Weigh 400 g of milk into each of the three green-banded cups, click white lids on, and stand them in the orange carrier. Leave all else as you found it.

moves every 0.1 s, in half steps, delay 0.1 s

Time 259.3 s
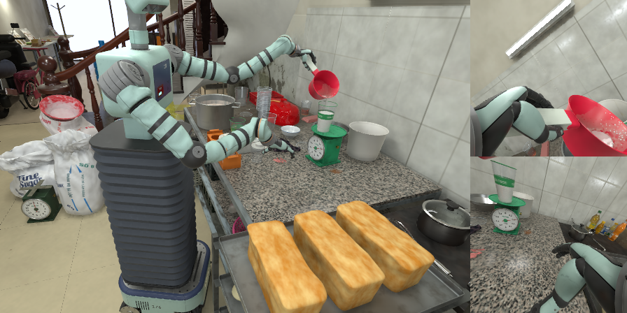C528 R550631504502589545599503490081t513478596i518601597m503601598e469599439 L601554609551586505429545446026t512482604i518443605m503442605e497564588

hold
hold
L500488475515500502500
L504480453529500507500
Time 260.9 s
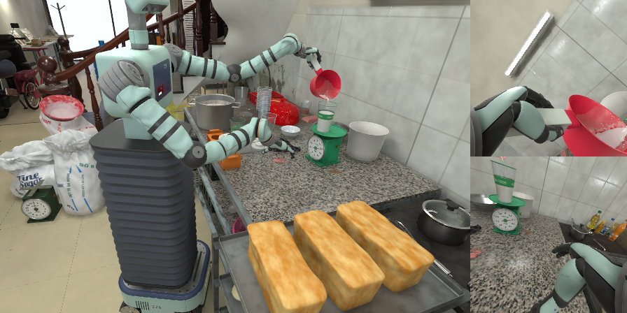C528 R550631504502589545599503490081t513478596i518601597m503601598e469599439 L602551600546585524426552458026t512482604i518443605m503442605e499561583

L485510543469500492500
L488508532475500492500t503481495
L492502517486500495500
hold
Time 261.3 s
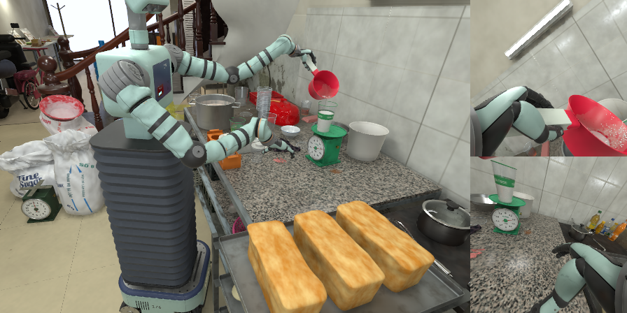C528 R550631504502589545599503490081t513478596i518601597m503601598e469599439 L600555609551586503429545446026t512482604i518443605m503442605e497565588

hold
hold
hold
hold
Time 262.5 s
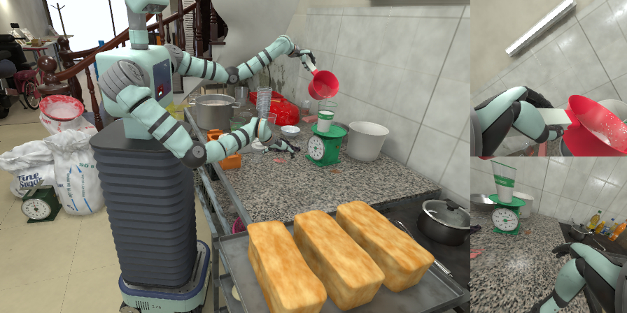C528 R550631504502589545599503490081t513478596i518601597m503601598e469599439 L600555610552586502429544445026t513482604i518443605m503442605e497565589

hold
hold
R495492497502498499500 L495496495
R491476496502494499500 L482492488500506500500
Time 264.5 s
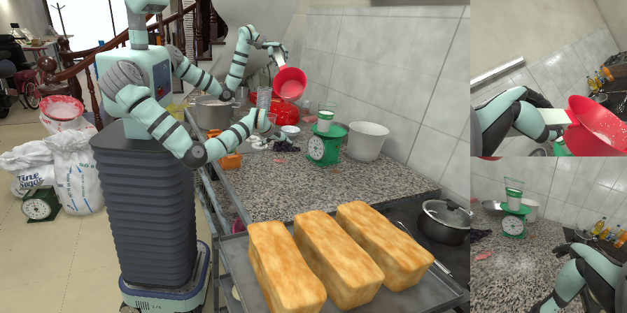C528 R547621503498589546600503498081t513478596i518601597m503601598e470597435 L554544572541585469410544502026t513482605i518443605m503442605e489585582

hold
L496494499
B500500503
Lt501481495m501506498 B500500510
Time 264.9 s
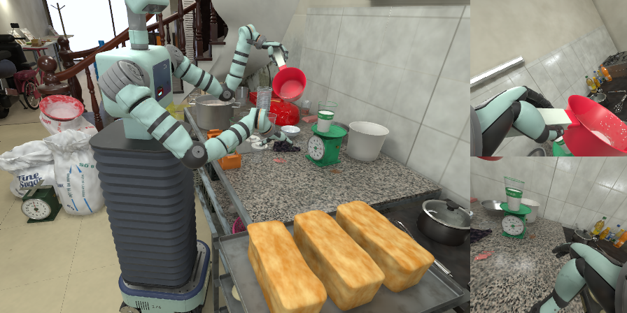C528 R547621504498589546600503498081t513478596i518601597m503601598e470597435 L554544572541586469410544503026t513482605i518443605m503442605e489584582

B499500518
B498500525
B498500533
B498500540
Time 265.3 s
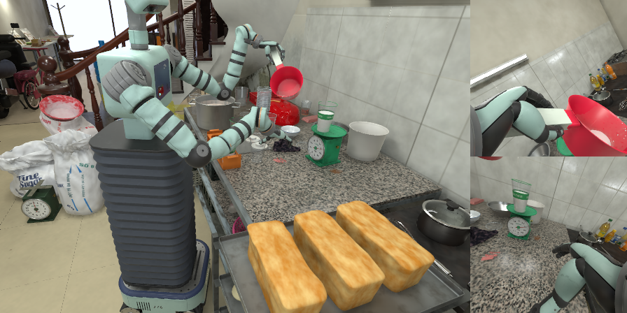C528 R547621510496589545600503503081t513478596i518601597m503601598e473597438 L551544579542586471410544498027t513482604i518443605m504442605e485584586

B498501546
B498501552
B497500559
B496500564
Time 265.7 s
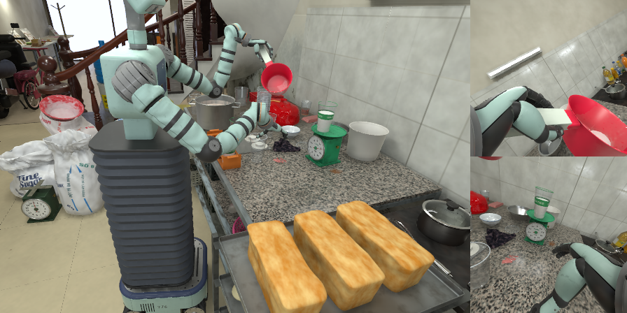C528 R544621529489589544598503517081t513478596i518601597m503601598e482597447 L538544598546586477411544485027t513482604i518443605m504442605e473584596

B496500568
B496500572
B496501575
B496501578
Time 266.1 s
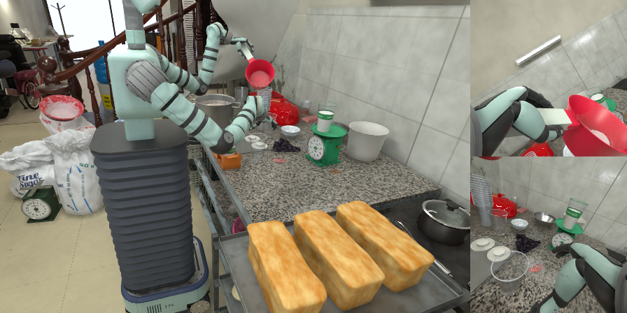C528 R535621556480589541593503537081t513478596i518601597m503601598e491597463 L515544622550586487416544467027t513482604i518443605m504442605e452584606

B496500580
B496500581
B496500582
B496500581
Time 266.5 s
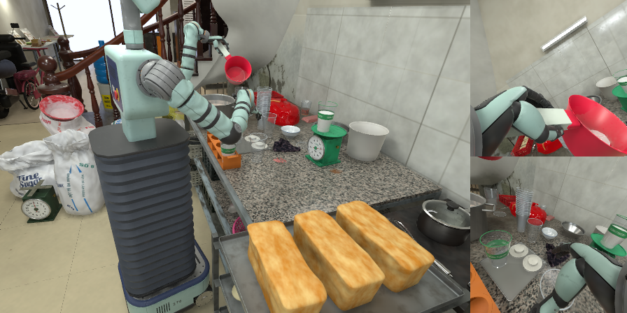C528 R518621585471589535581503559081t513478596i518601597m503601598e498597483 L483544644552586499427544448027t513482604i518443605m504442605e425584613

B496501580
B496501579
B496500576
B496500572
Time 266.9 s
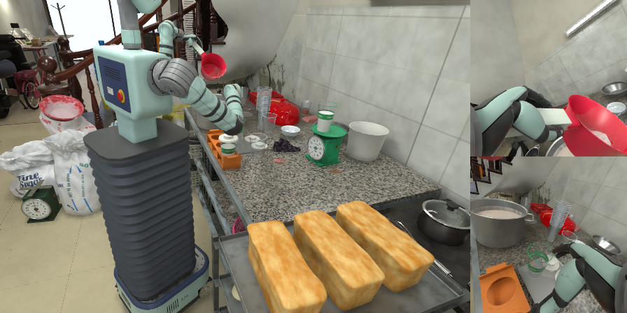C528 R494621608463589527564503577081t513478596i518601597m503601598e500597505 L445544657550586512442544431027t513482604i518443605m504442605e397584612

B497500568
B497500565
B497501560
B497501553
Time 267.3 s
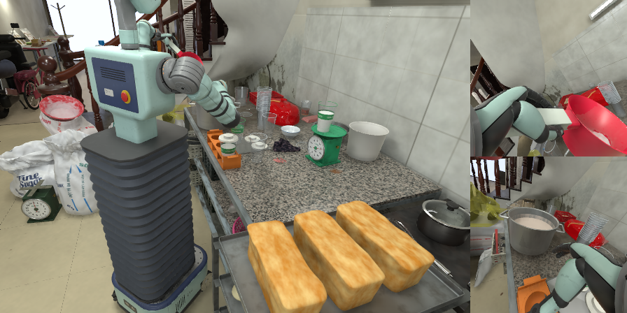C528 R470621623458589518546503589081t513478596i518601597m503601598e497597524 L411544660546586523458544420027t513482604i518443605m504442605e374584606

B497500547
B498500541
B499500534
B499500526
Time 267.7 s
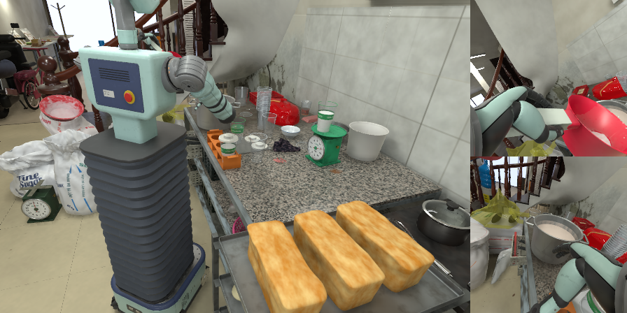C528 R450621631456589512532503595081t513478596i518601597m503601598e493597537 L387544658542586529471544415027t513482604i518443605m504442605e358584599

B499500519
B499500512
B500500506
B502497512
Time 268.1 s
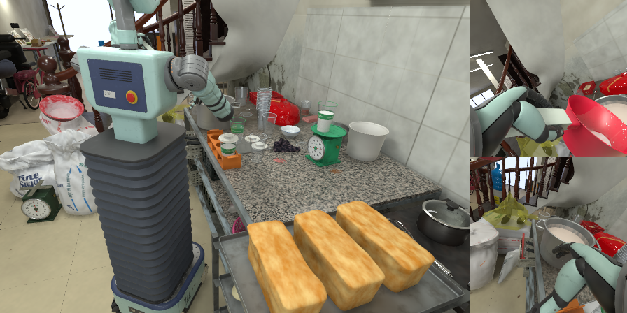C528 R442621633455589509526503597081t513478596i518601597m503601598e490597542 L378544656540586532476544413027t513482604i518443605m504442605e352584596

B506492528
B510487544
B513485554
B513484557
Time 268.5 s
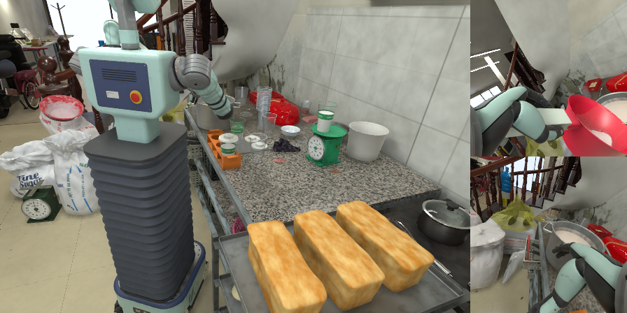C528 R435620637455589505518503598081t513478596i518601597m503601598e491597550 L368544654538586535483544412027t513482604i518443605m504442605e349584592

B512485552
B509489540
B505494523
hold
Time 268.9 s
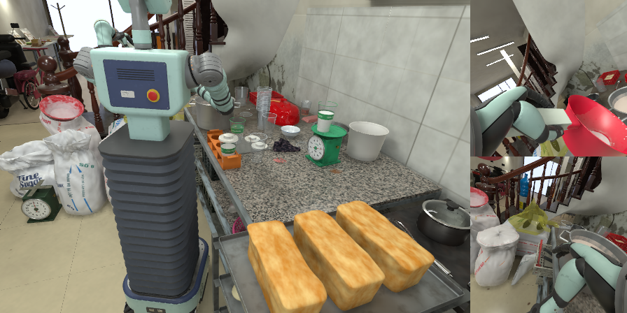C528 R423621643454589498502503600081t513478596i518601597m503601598e490597565 L355544651531586540497544410027t513482604i518443605m504442605e343584586

hold
hold
hold
hold
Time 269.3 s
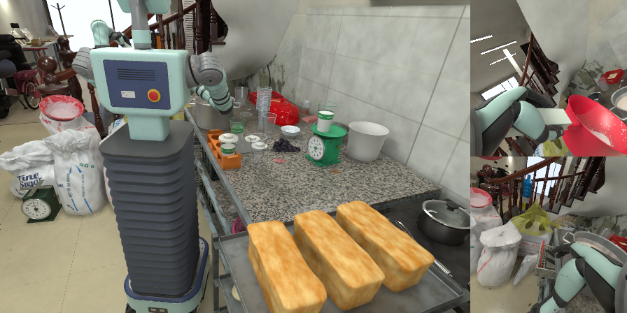C528 R421621643455589498501503600081t513478596i518601597m503601598e490597567 L352544650531586541498544410027t513482604i518443605m504442605e343584585

hold
hold
hold
Lt503481495
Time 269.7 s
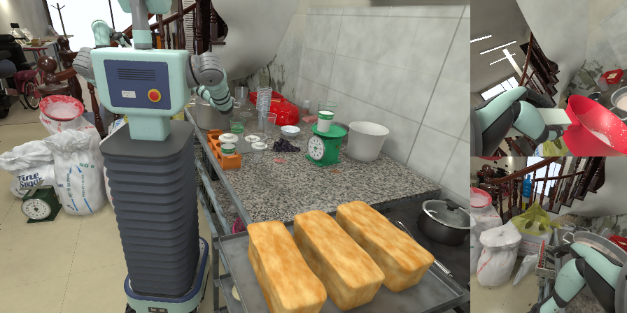C528 R421621644454589498501503600081t513478596i518601597m503601598e490597567 L353544650531586541498544410027t513482604i518443605m504442605e343584585

hold
hold
hold
hold
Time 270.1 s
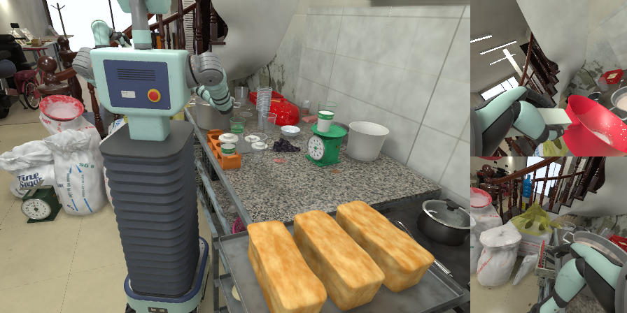C528 R421621643455589498501503600081t513478596i518601597m503601598e490597567 L352544650531586541498544410027t513482605i518443605m504442605e343584585

hold
hold
hold
R518482497500504500500t500498500i500501499m501502499
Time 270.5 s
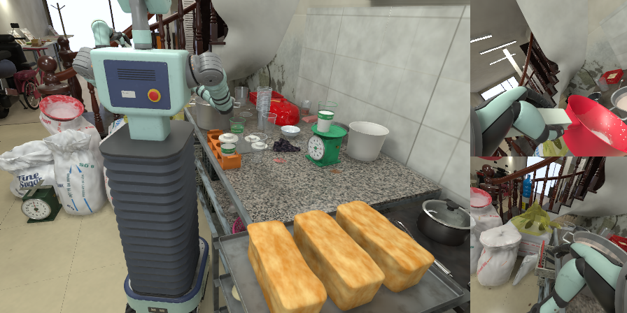C528 R421621643455589498501503600081t513478596i518601597m503601598e490597567 L352544650531586541498544410027t514482605i518443605m504442605e343584585

R538470496499508498500
R573472495497512497500t500499499
R606478494495518495500
R623480494494522493500t500500499
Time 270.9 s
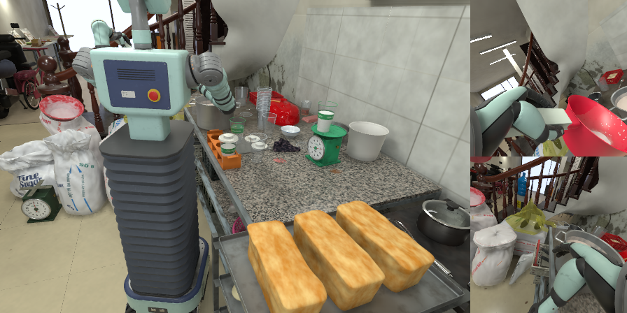C528 R427617643455589499505504600081t513476596i518602597m504603598e495597565 L352544650531586541498544410027t514482605i518443605m504442605e343584585

R627480493494524493500
R627480493494524493500
R625480496494524491500
R625482496494524491500
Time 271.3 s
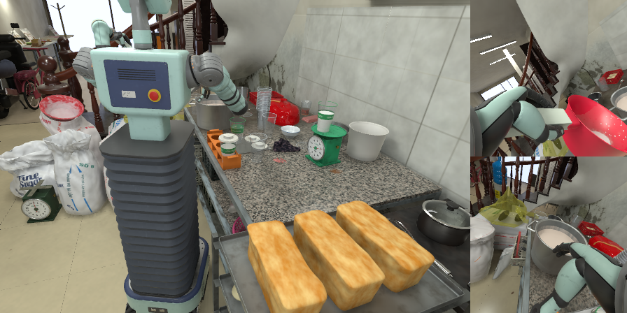C528 R457613643460592503525507597081t512477595i518602596m504603598e509595560 L353544650531586541498544410027t514482605i518443605m504442605e343584585

R625480494494524493500
R624480492494524493500
R624480490494524491500 Lt501481495
R621480487494524491500
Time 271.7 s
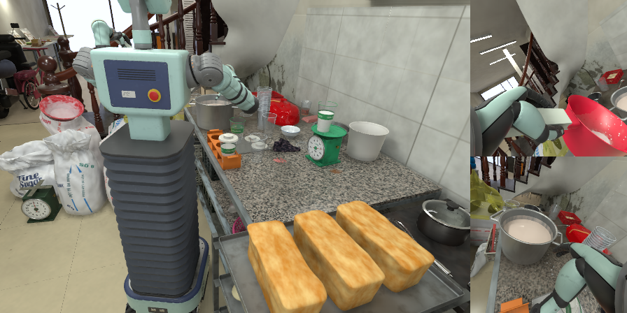C528 R485609642465594506542510590081t512477595i518602596m504603598e521590554 L353544650531586541498544410027t514482605i518443605m504442605e343584585

R620482483494524493500
R619480479496524493500
R615480473495524491500
R616480469494524491500
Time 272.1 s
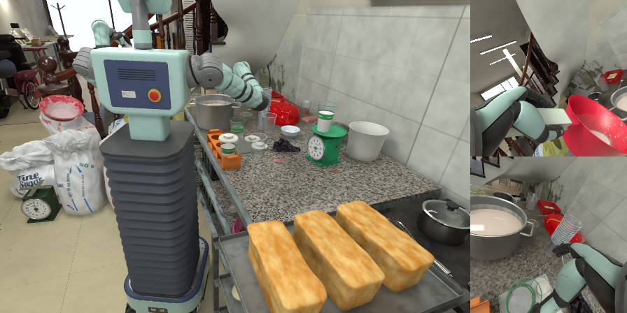C528 R512605639472596508559511580081t512477595i518602596m504603598e531585548 L353544650531586541498544410027t513482605i518443605m504442605e343584585

R613480466494524493500
R611480460494524493500
R610480456494524491500
R609480452494524491500
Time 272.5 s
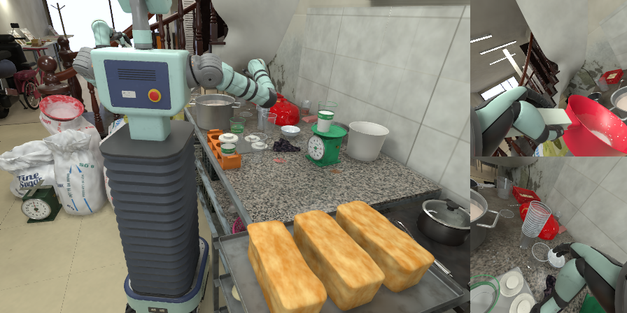C528 R538602632478597508573511568081t512477595i518602596m504603598e539578541 L353544650531586541498544410027t513482605i518443605m504442605e343584585

R606480447495522491500
R605480443496522493500
R604480439494524493500
R605480435494524491500
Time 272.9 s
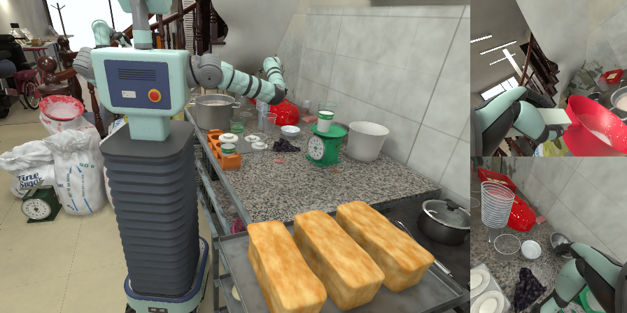C528 R563598621484598508584509553081t512477595i518602596m504603598e545572532 L353544650531586541498544410027t513482605i518443605m504442605e343584585

R602480433494524491500
R602480433494524491500
R602480433494524491500
R602480433494524491500
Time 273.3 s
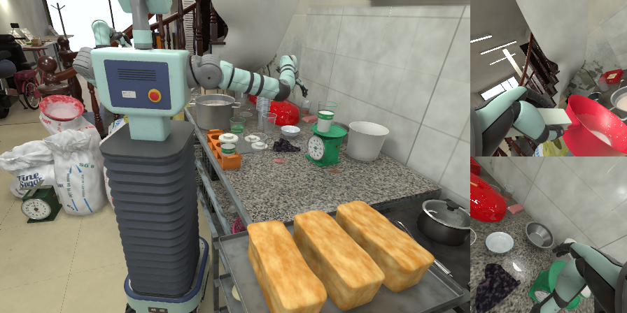C528 R587594607491599505593507537081t512477595i518602596m504603598e549566525 L353544650531586541498544410027t513482605i518443605m504442605e343584585

R602480433494524491500
R598480434494524491500
R593482438496522493500
R573486449496518493500
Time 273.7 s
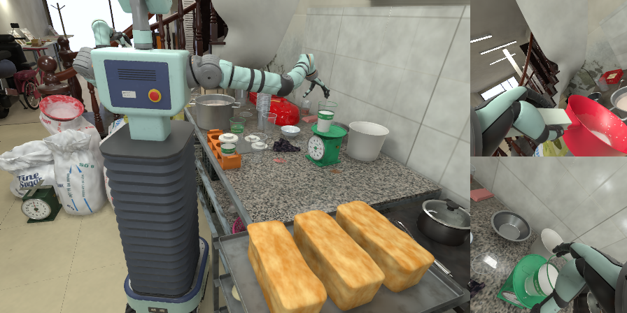C528 R611591592496600502598503519081t512477595i518602596m504603598e551560524 L353544650531586541498544410027t513482605i518443605m504442605e343584585

R550488464496512493500
R524492481
R505494495499502498500
hold
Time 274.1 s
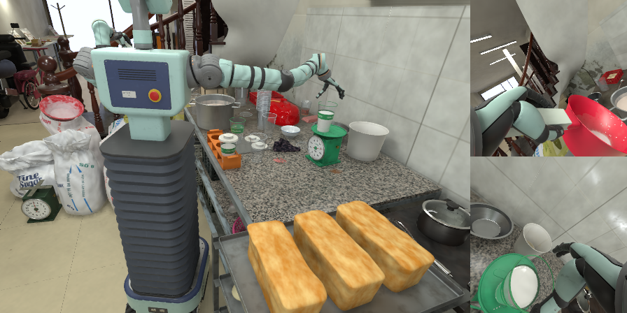C528 R623589584499600500600501510081t512477595i518602596m504603598e551556527 L353544650531586541498544410027t513482605i518443605m504442605e343584585

hold
hold
hold
hold
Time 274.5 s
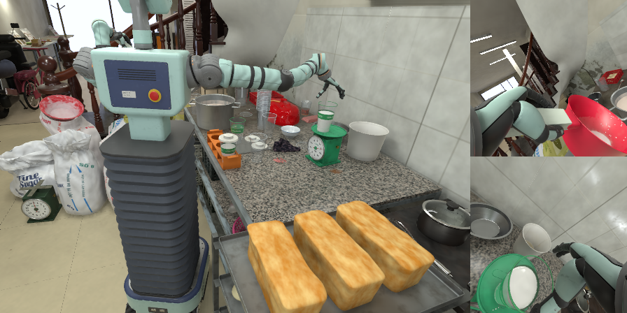C528 R623589584500600500600500509081t512477595i518602596m504603598e551556527 L353544650531586541498544410027t513482605i518443605m504442605e343584585

R493496498
hold
hold
hold
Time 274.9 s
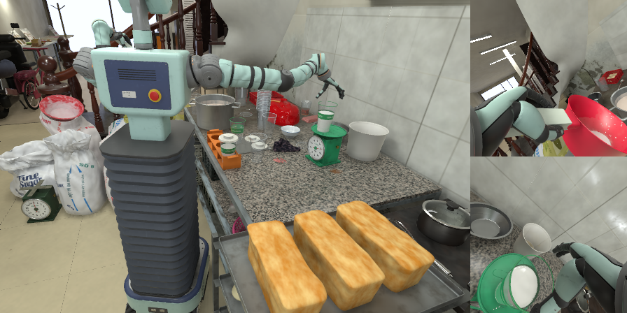C528 R623589584500600500600500509081t512477595i518602596m504603598e551557527 L353544650531586541498544410027t513482605i518443605m504442605e343584585

hold
hold
R496516499
R496538501
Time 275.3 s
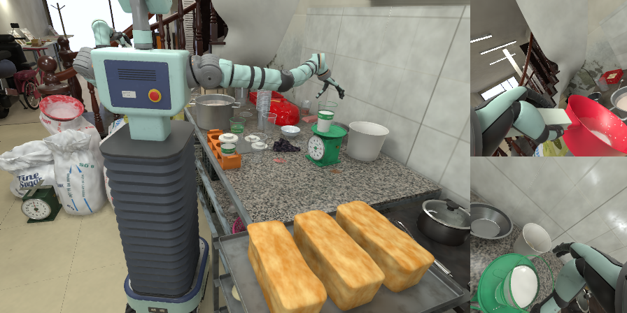C528 R623589584500600500600500509081t512477595i518602596m504603598e551557527 L353544650531586541498544410027t513482605i518443605m504442605e343584585

R498542501
R498536499499500498500
R497520497
R497504497
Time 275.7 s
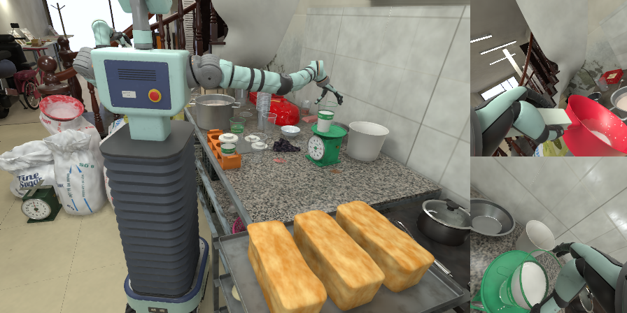C528 R623598585500600500600500509081t512477595i518602596m504603598e550561527 L353544650531586541498544410027t513482605i518443605m504442605e343584585

hold
hold
hold
hold
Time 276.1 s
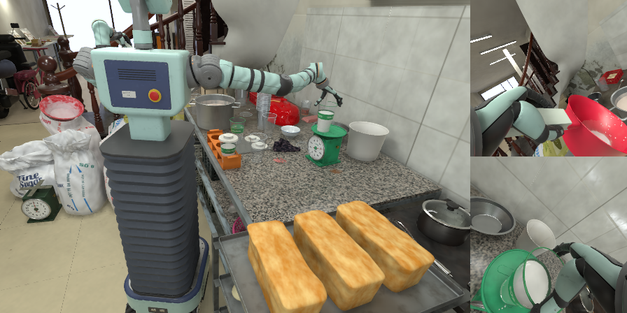C528 R623599585500600500600500509081t512477595i518602596m504603598e550561527 L353544650531586541498544410027t513482605i518443605m504442605e343584585

Rt501504503i500495504m500494504
Rt501510507i500489507m500488507
Rt500511507i500487508m500487507
Ri500485506m500487505
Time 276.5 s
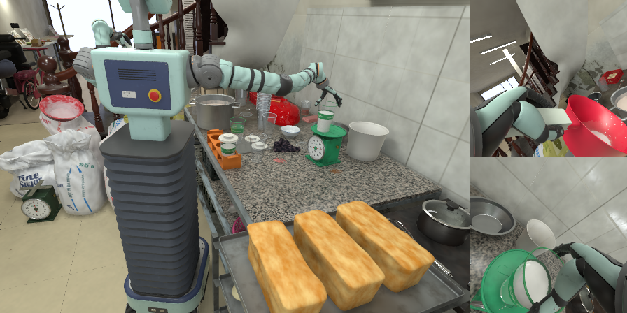C528 R623599585500600500600500509081t513480598i518598600m504598601e550561527 L353544650531586541498544410027t513482605i518443605m504442605e343584585

Rt500499499i499497501m500488502
Rt500494495i499497501m500489501
Rm500489500
Rt500507503i500495502m500502500
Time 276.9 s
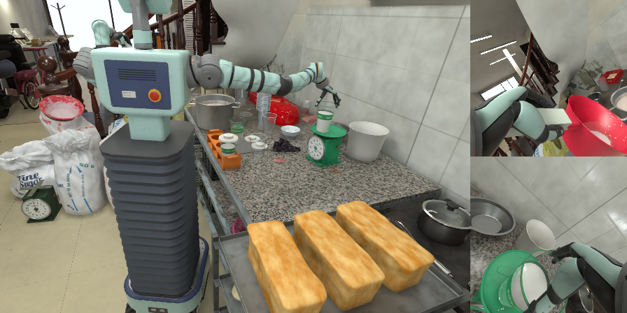C528 R623599585501600500600499509081t513480599i518592603m504584605e550561527 L353544650531586541498544410027t513482605i518443605m504442605e343584585

Rt500523509i500493502m500502500
Rt500532510i500490503m499500500
Rt500530508i499489503m500495500
Rt500525506i499488503m500492500
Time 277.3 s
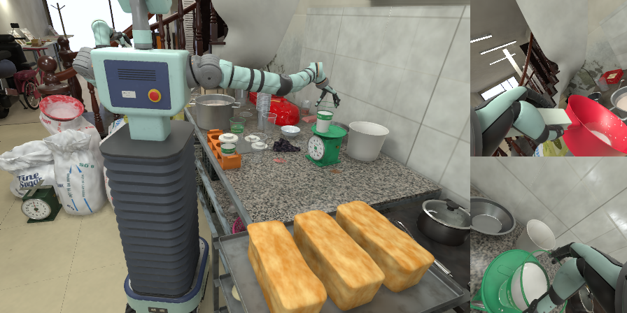C528 R623599585500600500600500509081t512484601i518589604m504585605e550561527 L353544650531586541498544410027t513482605i518443605m504442605e343584585

Rt501521505i499485504
Rm500491500
Ri499488503m500492500
hold
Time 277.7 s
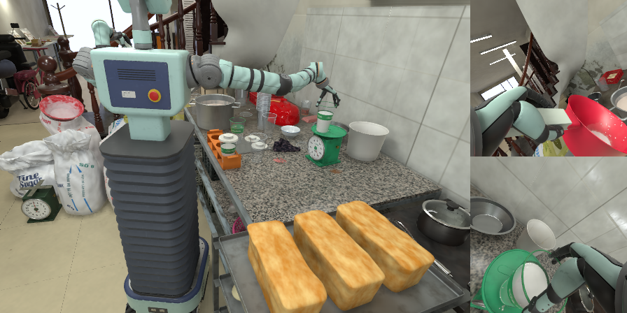C528 R623599585499600500600501509081t512486602i518588605m504583605e550561527 L353544650531586541498544410027t513482605i518443605m504442605e343584585

hold
hold
hold
hold
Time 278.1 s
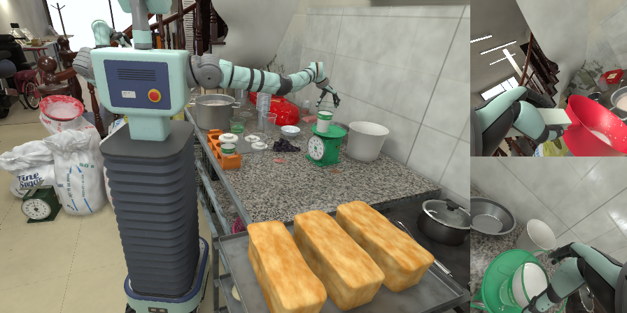C528 R623599585499600500600501509081t512486602i518587605m504583605e550561527 L353544650531586541498544410027t513482605i518443605m504442605e343584585

hold
hold
hold
hold
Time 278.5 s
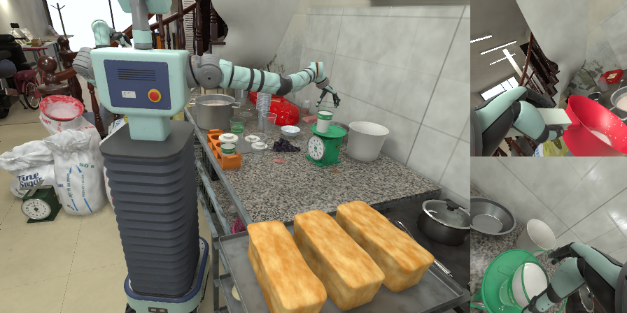C528 R623599585499600500600501509081t512486602i518587605m504583605e550561527 L353544650531586541498544410027t513482605i518443605m504442605e343584585

hold
hold
hold
hold
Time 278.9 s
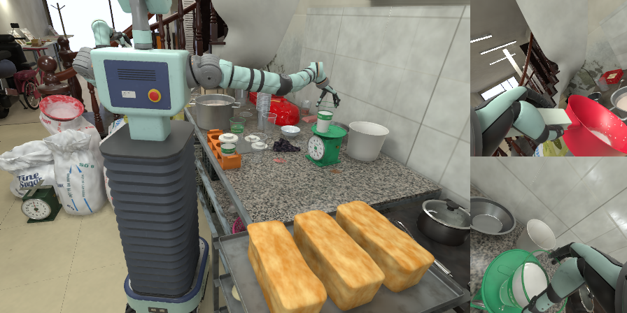C528 R623599585499600500600501509081t512486602i518587605m503583605e550561527 L353544650531586541498544410027t513482605i518443605m504442605e343584585

hold
hold
hold
hold
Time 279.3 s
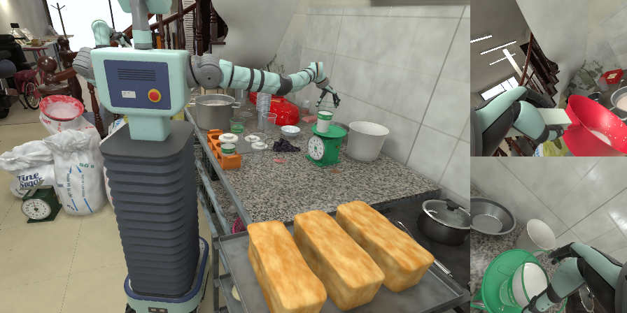C528 R623599585499600500600501509081t512487602i518587605m503583605e550561527 L353544650531586541498544410027t513482605i518443605m504442605e343584585

hold
hold
Rt501519504i500490502m500493501
hold
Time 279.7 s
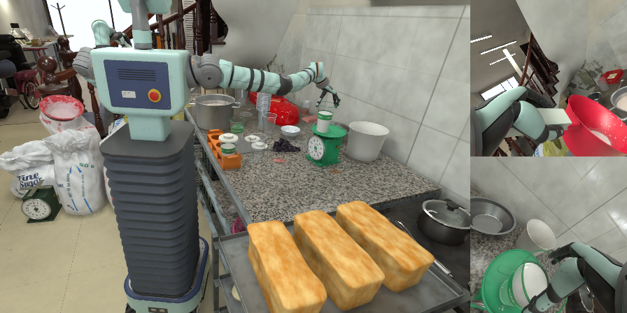C528 R623599585499600500600501509081t512487602i518587605m503582605e550561527 L353544650531586541498544410027t513482605i518443605m504442605e343584585

hold
hold
hold
hold
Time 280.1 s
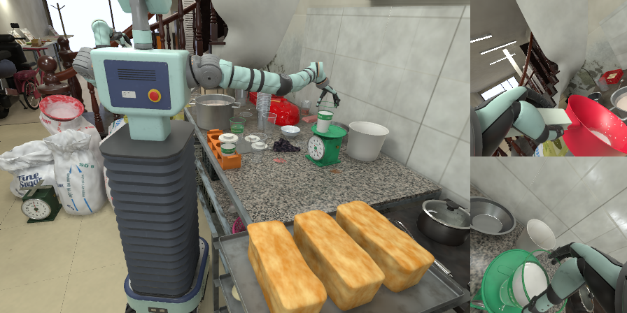C528 R623599585500600500600501509081t512488602i518586605m503583606e550561527 L353544650531586541498544410027t513482605i518443605m504442605e343584585

hold
hold
hold
R498482499
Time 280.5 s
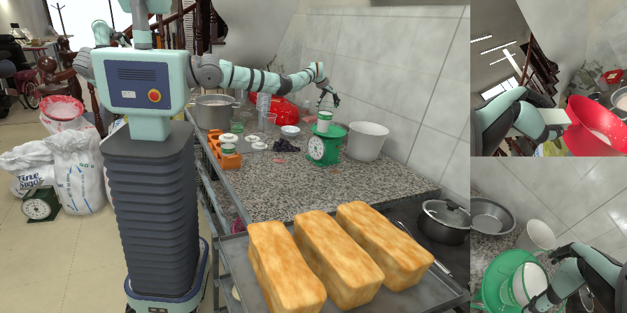C528 R623599585500600500600500509081t512488602i518586605m503583606e550561527 L353544650531586541498544410027t513482605i518443605m504442605e343584585

R497466497
R491452490501502498500
R481446482502506499500
R466450472500510500500t499517503m500491500
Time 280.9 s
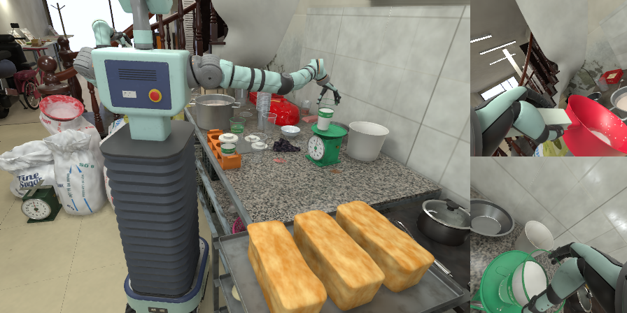C528 R623594584500600500600500509081t513488603i518586605m504583606e551559525 L353544650531586541498544410027t513482605i518443605m504442605e343584585

R454468459500512500500
R444490447500516500500
R438512440500518500500
R444526438500518500500
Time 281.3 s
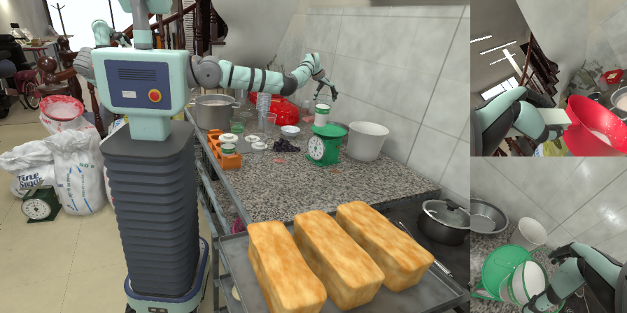C528 R614588576501600500600499499081t513489603i518587605m504583606e552558512 L353544650531586541498544410027t513482605i518443605m504442605e343584585

R455536440501518502500t499514503i499490503
R466548441499518502500
R476558442499516502500
R487564443501514502500
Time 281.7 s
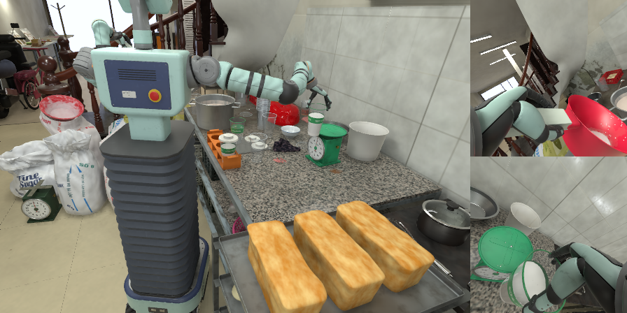C528 R604598563501600500599499486081t513488603i518588605m503583606e550562497 L353544650531586541498544410027t513482605i518443605m504442605e343584585

R495568443500514500500t499516504i500490503m500494501
R497572443500512500500
R497572443500512500500
R498572445500512500500
